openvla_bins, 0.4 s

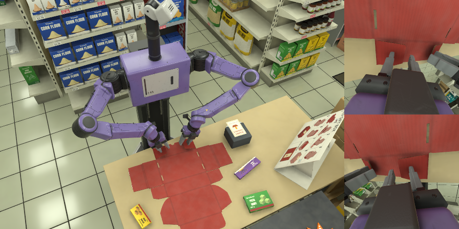R -47 192 1586, 38 53 76, -88 46 11, 40. L 73 163 1608, -33 70 63, -90 -3 -43, 40. Base. Camera 2181, -1 -64 -77

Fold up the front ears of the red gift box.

93 135 123 85 107 154 109 162 119 135 111 164 90 109 128 128 128
